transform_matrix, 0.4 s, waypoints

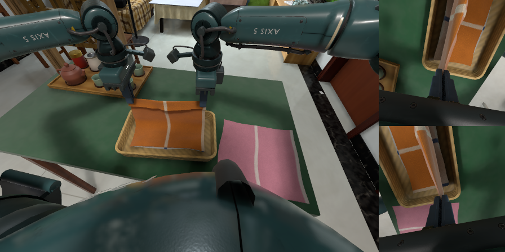R 453 48 131, 0 0 -100, 99 15 0, 3. L 418 270 133, -1 0 -100, -99 -15 1, 3. Base. Head 12 52. Camera 103 16 457, 60 13 -79, 21 -98 0
right matrix: -0.152 0.988 -0.001 0.453 0.988 0.152 -0.004 0.048 -0.003 -0.002 -1.000 0.131; gripper: 0.003
left matrix: 0.150 -0.989 -0.009 0.418 -0.989 -0.150 -0.003 0.270 0.002 0.010 -1.000 0.133; gripper: 0.003
base: 0.000 0.000 0.000
head: 0.210 0.907

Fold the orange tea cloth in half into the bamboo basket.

right matrix: -0.152 0.988 0.001 0.472 0.988 0.152 -0.004 0.050 -0.004 0.000 -1.000 0.112; gripper: 0.004
left matrix: 0.150 -0.989 -0.007 0.437 -0.989 -0.150 -0.002 0.273 0.001 0.007 -1.000 0.113; gripper: 0.004
